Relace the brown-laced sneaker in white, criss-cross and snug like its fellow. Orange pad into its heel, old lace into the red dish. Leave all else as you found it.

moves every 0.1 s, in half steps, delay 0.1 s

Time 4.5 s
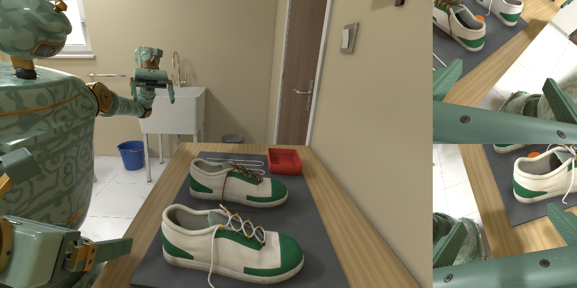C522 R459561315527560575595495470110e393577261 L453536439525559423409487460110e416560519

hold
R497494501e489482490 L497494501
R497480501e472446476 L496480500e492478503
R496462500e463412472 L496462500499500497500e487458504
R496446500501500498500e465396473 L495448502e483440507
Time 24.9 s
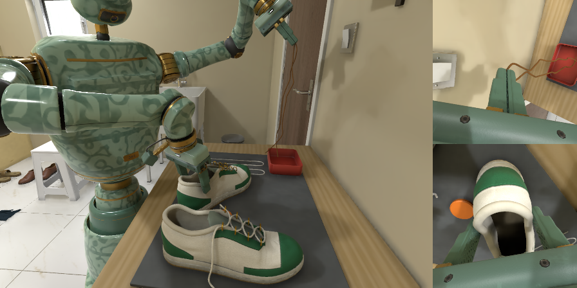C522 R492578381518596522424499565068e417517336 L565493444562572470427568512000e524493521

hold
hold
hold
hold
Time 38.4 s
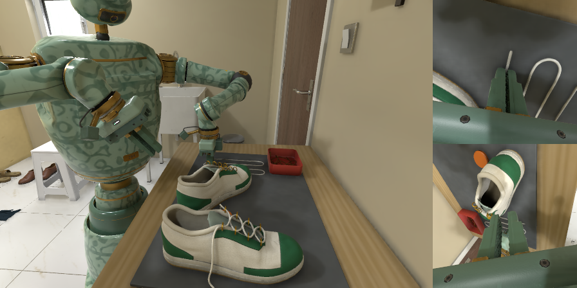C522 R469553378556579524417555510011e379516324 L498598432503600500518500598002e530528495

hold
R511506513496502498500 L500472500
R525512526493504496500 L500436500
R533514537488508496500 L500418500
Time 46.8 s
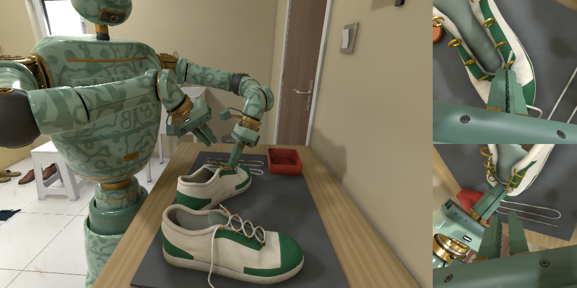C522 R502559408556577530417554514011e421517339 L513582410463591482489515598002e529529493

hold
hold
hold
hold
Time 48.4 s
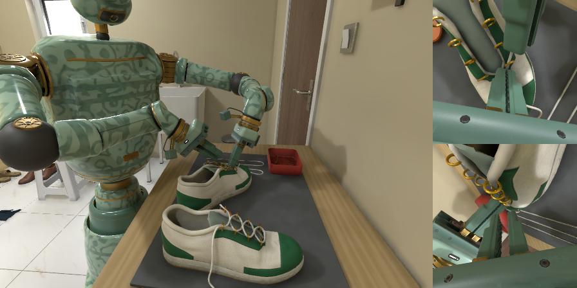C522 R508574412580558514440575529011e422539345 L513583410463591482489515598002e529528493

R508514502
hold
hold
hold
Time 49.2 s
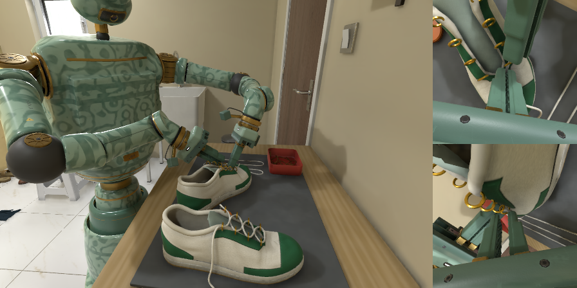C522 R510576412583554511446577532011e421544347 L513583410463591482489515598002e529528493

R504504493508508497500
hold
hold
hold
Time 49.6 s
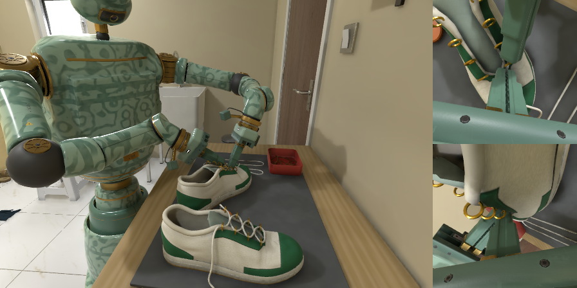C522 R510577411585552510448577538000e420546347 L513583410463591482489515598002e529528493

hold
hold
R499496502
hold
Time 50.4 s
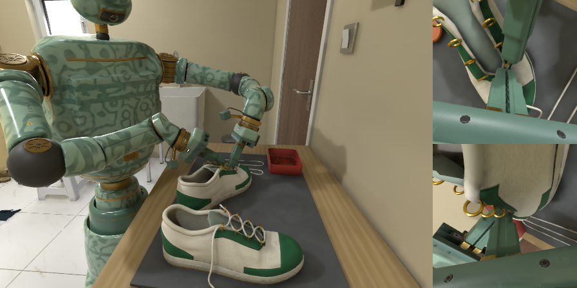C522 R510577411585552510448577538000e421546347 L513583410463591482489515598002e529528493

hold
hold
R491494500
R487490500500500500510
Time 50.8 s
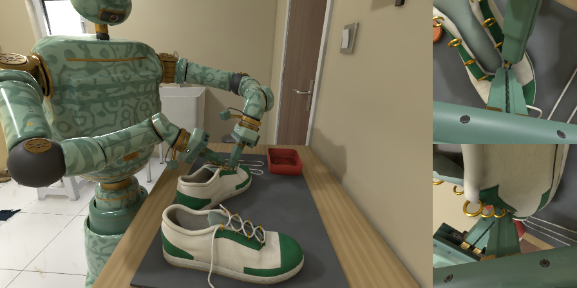C522 R510577411585552510448577538000e421546347 L513583410463591482489515598002e529528493

R485490499500500500508
R489492499
R491494500500500500505
R494494499
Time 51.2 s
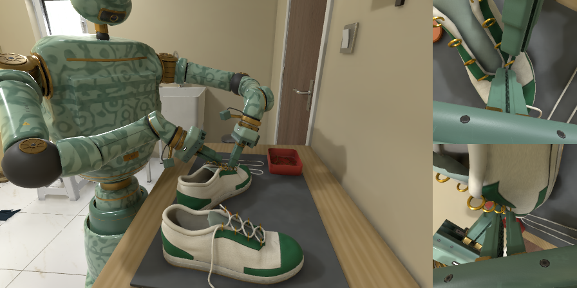C522 R508575411585552510448577538006e419545346 L513583410463591482489515598002e529528493

R496496500
hold
hold
hold
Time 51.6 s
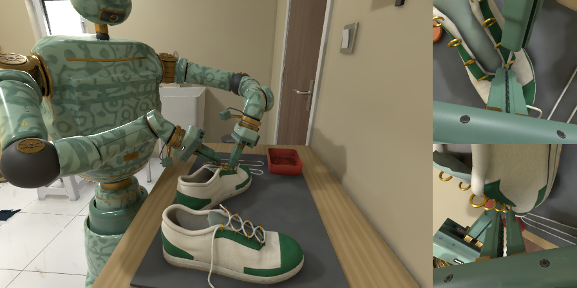C522 R507575411585552510448577538011e419545346 L513583410463591482489515598002e529528493

hold
hold
R503506504505500494500
R508512506507498490500
R512514506506498492500
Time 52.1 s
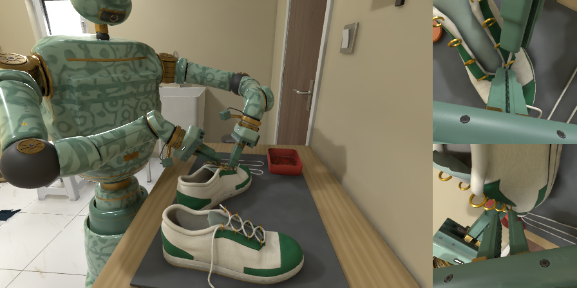C522 R508576411586550511450577540011e418548346 L513583410463591482489515598002e529528493

R514510503e506502505
R510506503
hold
hold
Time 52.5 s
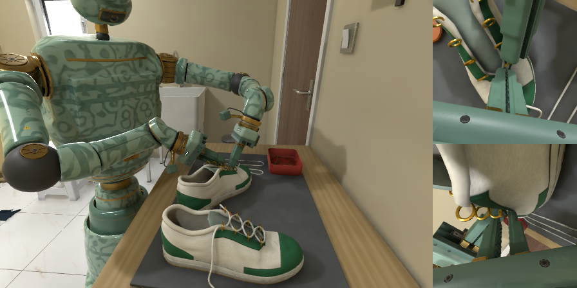C522 R510577412587548512452577541011e419548347 L513583410463591482489515598002e529529493

R497498501500500500489
hold
hold
hold
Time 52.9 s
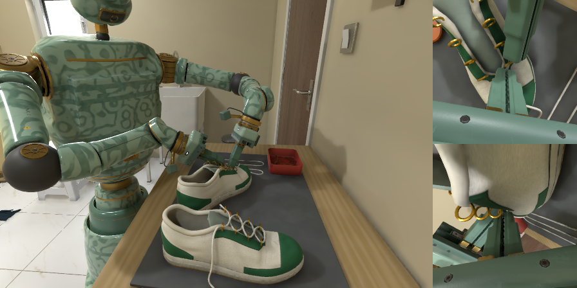C522 R510577412587548512452577541002e418548347 L513583410463591482489515598002e529529493

hold
hold
L499498502500500500510
L499498502500500500506
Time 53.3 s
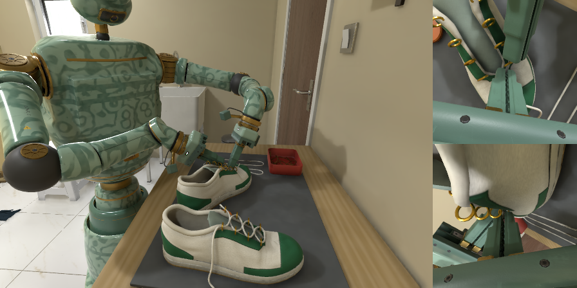C522 R510577412587548512452577541002e418548347 L513583410463591482489515598005e529529493

hold
hold
R496498500 L504494502
R485494499 L510484503
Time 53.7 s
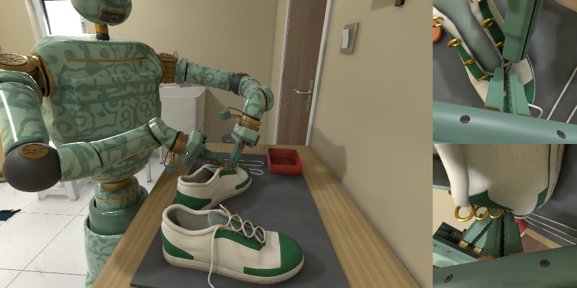C522 R510577412587548513452577541002e418548347 L513582411462591482489515598006e529528493

R476490499 L503474504503500499500
R471486499496498503500 L481470502504502500500
R467484499495498504500 L460470500506504501500
R462482499495496504500 L454468499507504499500
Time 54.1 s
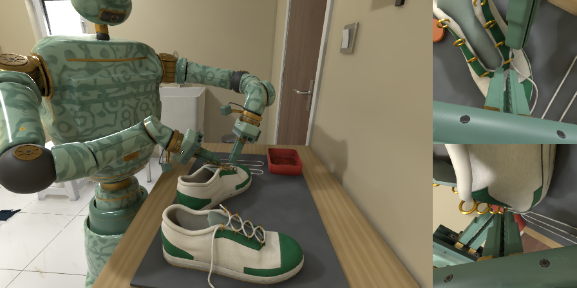C522 R505575412586549513450577539002e416547344 L512578411462591484490513599006e530525492

R462478500494496504500 L451474499507504499507
R461478502493496505500 L447486498506504501500
R468484501 L459496497
R484492501498498504500 L479498498502502501500
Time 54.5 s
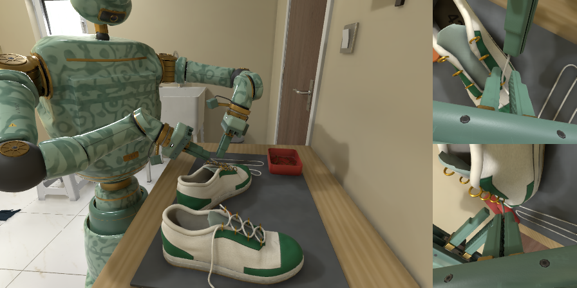C522 R498572412585552513447577535002e414545342 L503573411462592489492508599013e530524490

hold
hold
hold
hold
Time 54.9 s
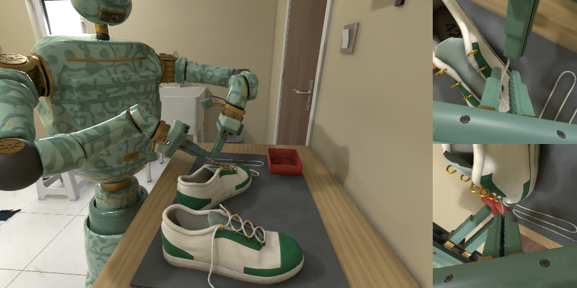C522 R496571412584553513446577534002e414543341 L501573410462592490493508599013e530524488

hold
L496508500501512507500
L491516500502520514500
L489520499501518512500
L491518500
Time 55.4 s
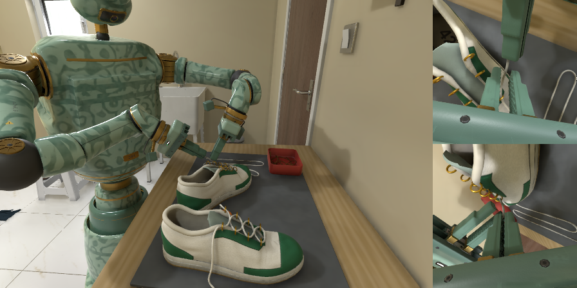C522 R496571412584553513446577534002e414544341 L499576410455589495502507600013e529526486

L493512501
hold
hold
L500498500500500500487
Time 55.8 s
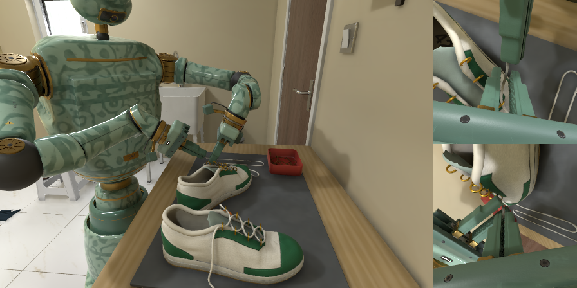C522 R496571412584553513446577534002e414543341 L499578410455589495503507600013e529527486

hold
L499498502
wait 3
R500498500500500500510
R500498500500500500508
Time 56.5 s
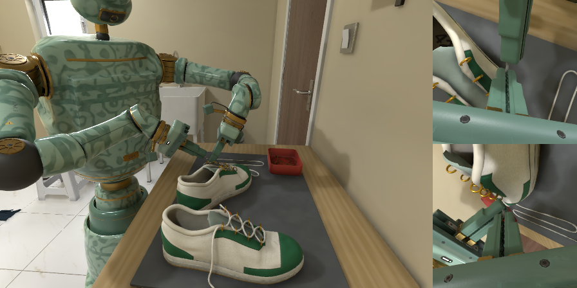C522 R496571412584553513446577534002e414543341 L499578410455589495503507600002e529526486

hold
hold
R489494499
R474486498
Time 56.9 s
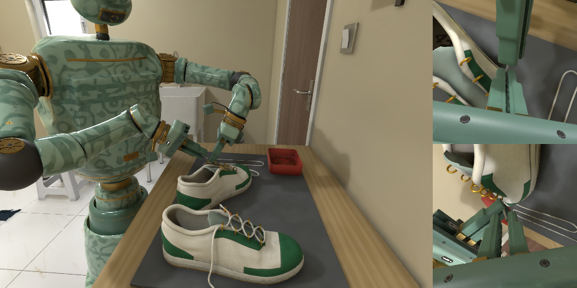C522 R496571412584553513446577534010e414543341 L499578410455589495503507600002e529526486

R471482496
hold
hold
R500500500
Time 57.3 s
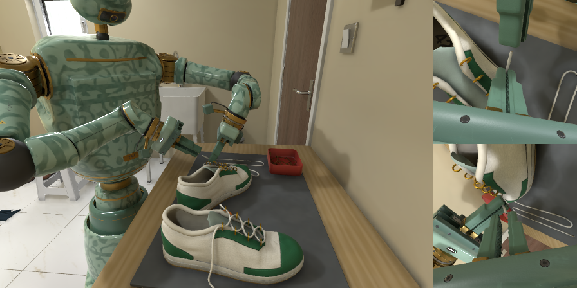C522 R492568411584553513446577534010e412543340 L499577410455589495503507600002e529526486

hold
hold
hold
hold
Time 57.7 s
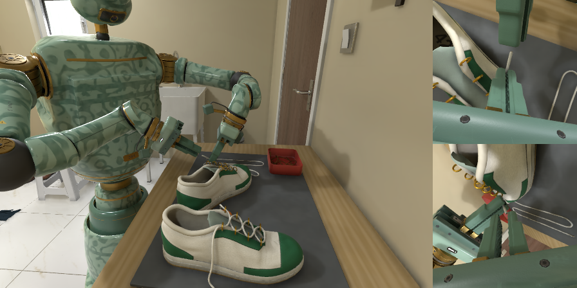C522 R492568411584553513446577534010e412543339 L499577410455589495503507600002e529526486

R503496490524508506500 L503490499505482491500
R507492479548518511500e471500483 L506480496510466480500
R509490473560522515500e465498480 L512474495513458475500
R509490473561522518500e466496483 L516478495515456476500
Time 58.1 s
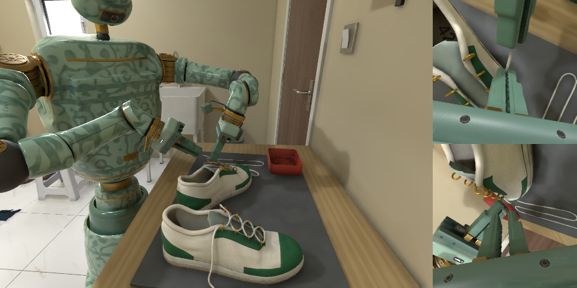C522 R493567408582554518446564554010e407543337 L500575410464593493488503599002e530524486

R509490473561522522500 L524482497514456478500
R508488475561522525500 L532486499514456478500
R510490476559522526500 L535490498512458477500
R512490472560524528500 L537496499513458475500
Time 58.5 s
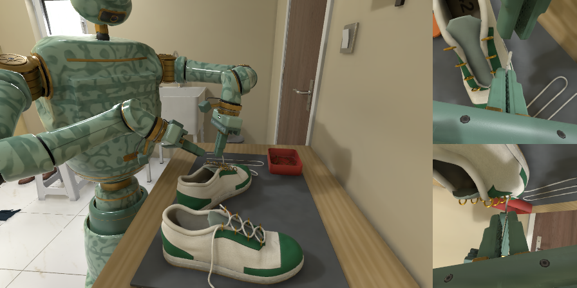C522 R495565402577557530449524583010e402541334 L506572409482598494458498591002e530519484

R510490471559524530500 L534500499512458477500e498490483
R509488473555522533500 L533504501512456477500
R511488474554522535500 L533510501514456478500
R512488472552522538500 L533512501515458476500
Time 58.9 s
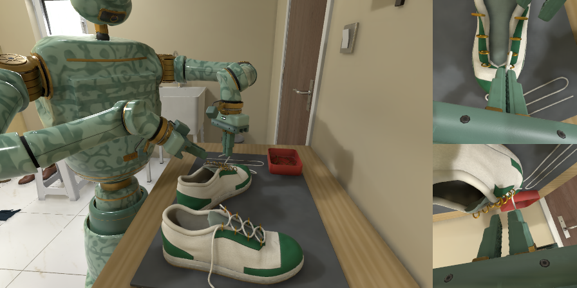C522 R498563396569559542464477591010e400538332 L513572409500600500432500573002e529516480

R510490471551522540500 L526514502512460477500
R510488471551522544500 L520514501511464479500
R509490473548522547500 L511518501508472484500
R510488476544520545500 L504520500505482489500
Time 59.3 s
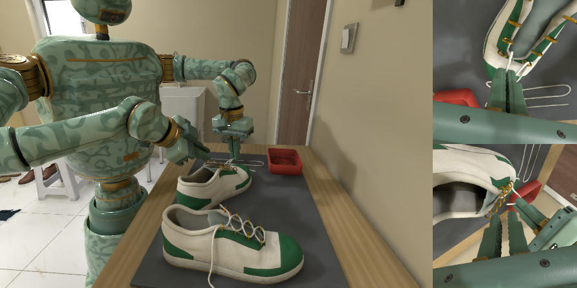C522 R500561390559560554491438578010e402534331 L518575409514598510415507552002e528515474

R506492485528512528500 L500514500503490495500
hold
hold
hold
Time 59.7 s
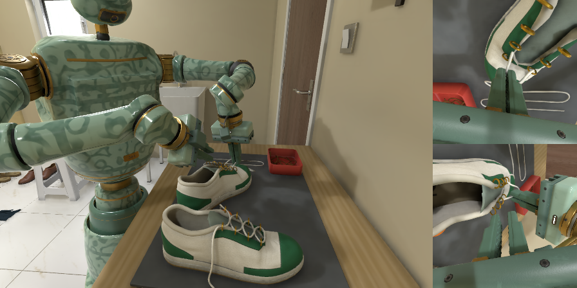C522 R502560387553560560508426567010e403533332 L519578409517598513412509547002e527516472

R499500502
hold
hold
hold
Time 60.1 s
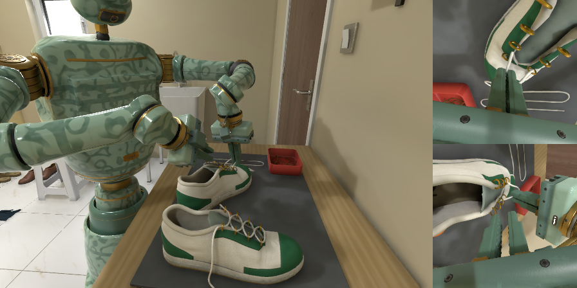C522 R502560387553560560508426567010e403533332 L519578409517598513412509547002e527516472

R502500501 L496500495
R503500499 L493502492
R505500498 L493502492
R507500499 L494500495500496500500
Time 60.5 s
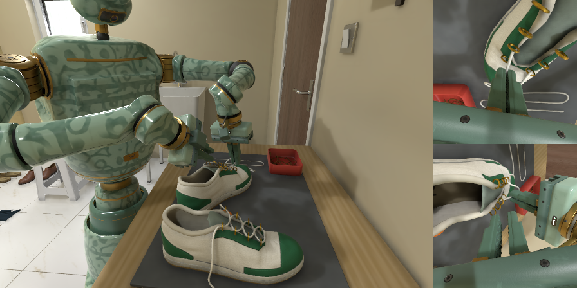C522 R502560387553560560508426567010e404533332 L518578408517598513412509547002e527516471

R512500499 L490500497498478499500
R513500500502502501500 L485502499495458497500
R516502499 L482502500493448496500
R516504499502500501500 L484502501494446495500
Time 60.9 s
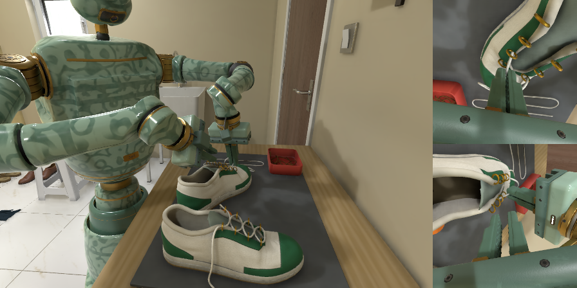C522 R505560387553560560509426566010e406533333 L516578407515598514405511528002e526518470

R517504502501498503500 L485500499494446495500
R519504503 L486502497493448496500e496526498
R521506504501500503500 L488504496484460505500
R520510506502498505500 L494506495475476514500
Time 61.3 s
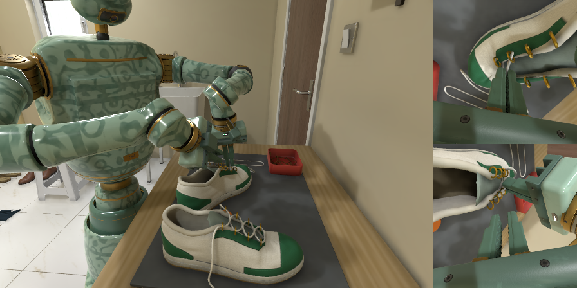C522 R508561387552560561509425566010e409534335 L513579406514598514401515495002e526521469

R521514507503498508500 L498506495464492522500
R522514509502496510500 L500506496457502527500
R522518514501496512500 L500506496454506528500
R523520516503496513500 L500504496452506527500
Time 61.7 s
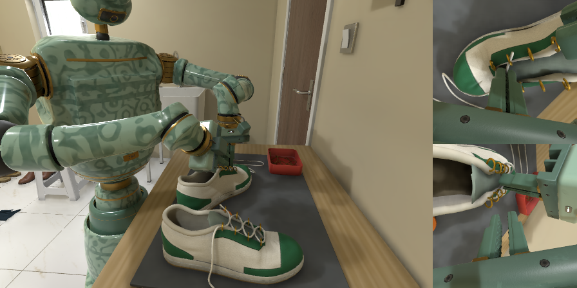C522 R513564388546562563512425565010e417534339 L512580405496599488401494484002e527535485

R521524520503494515500 L498504495451506526500
R520526522502494517500 L498502495454504524500
R512518515501496512500 L499502497470502514500
R504506505
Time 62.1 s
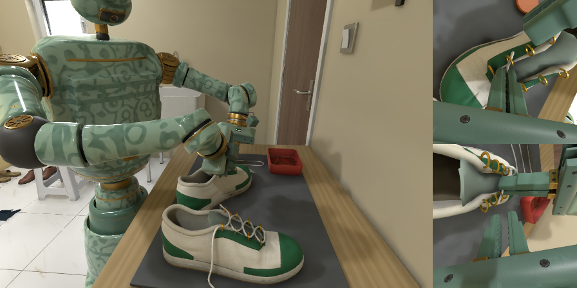C522 R518570393536566566518425564010e426534346 L511581404478588457404472493002e524545500

hold
hold
hold
hold
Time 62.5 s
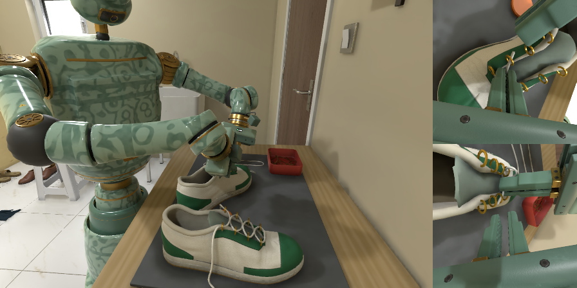C522 R518570393536566566519426564010e426534346 L511581404477587456404471494002e524545500

hold
hold
hold
hold
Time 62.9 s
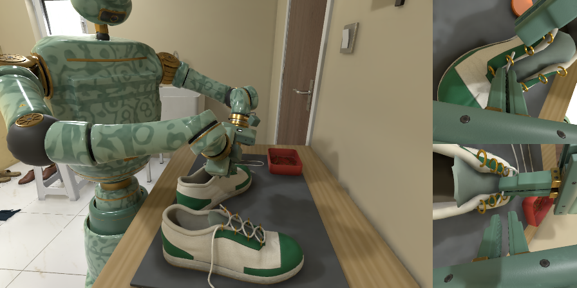C522 R518570393536566566519426564010e426534346 L511581404477587456404472493002e524545500

L496500495502494505500
L494500495503488511500
L495500493499494506500
L496502494495506497500
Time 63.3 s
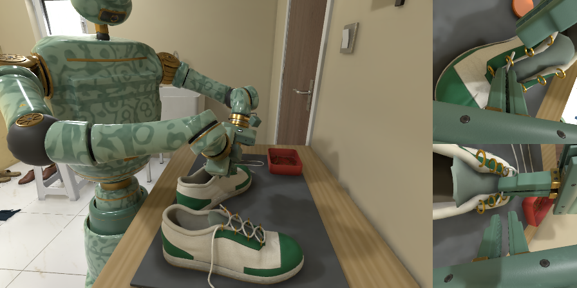C522 R518570393536566566519426564010e426534346 L511581403476587456406469489002e524545499

L496504494
hold
hold
L499502497
